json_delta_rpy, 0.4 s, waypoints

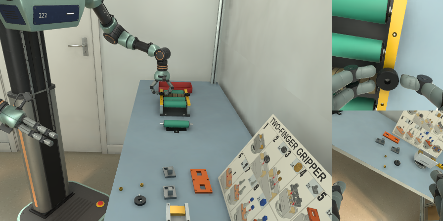R 387 -327 1003, 71 42 -56, 68 -60 41, 126, tips 0 -75 146, 12 74 147, -12 74 147. L 355 475 876, 0 0 -100, -84 -54 0, 32, tips 0 25 129, 12 -24 131, -12 -24 131. Base. Camera 989 -798 1406, -39 83 -41, 90 44 3

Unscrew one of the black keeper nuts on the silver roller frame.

{"right": {"position": {"x": 0.4, "y": -0.3, "z": -0.5}, "rotation": {"roll": 0.0, "pitch": -0.1, "yaw": 0.0}}, "left": {"position": {"x": 0.5, "y": -0.2, "z": -0.1}, "rotation": {"roll": 0.0, "pitch": 0.1, "yaw": -51.2}, "grip": 0.25, "thumb": {"thumb_x": 0.0, "thumb_y": -0.1, "thumb_z": 0.0}, "index": {"index_x": 0.0, "index_y": -0.1, "index_z": -0.1}, "middle": {"middle_x": 0.0, "middle_y": 0.6, "middle_z": -0.1}}, "base": {"forward": 0.0, "left": -0.1, "turn_left": 0.0}}
